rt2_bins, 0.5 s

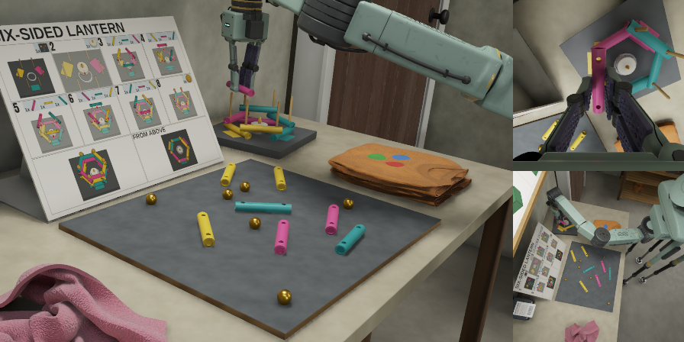R 809 -174 132, 0 0 -100, -59 -81 0, 16. Base. Camera 312 1091 415, 31 -89 -33, -93 -36 8

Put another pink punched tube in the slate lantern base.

0 128 128 109 128 128 128 230 128 128 128
